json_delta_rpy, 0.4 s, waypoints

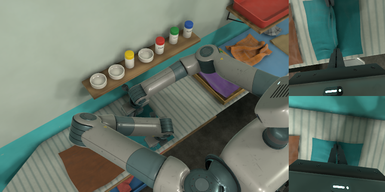R 630 97 16, 20 0 -98, -3 -100 0, 6. L 437 103 15, 21 -1 -98, -3 -100 0, 2. Base. Camera -20 516 1312, 45 -34 -82, -58 -81 2

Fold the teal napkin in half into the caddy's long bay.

{"right": {"position": {"x": 0.5, "y": -0.1, "z": 0.0}, "rotation": {"roll": -0.1, "pitch": 0.0, "yaw": 0.0}, "grip": 0.01}, "left": {"position": {"x": -0.4, "y": 0.4, "z": -2.9}, "rotation": {"roll": 0.0, "pitch": 0.2, "yaw": 0.0}}}
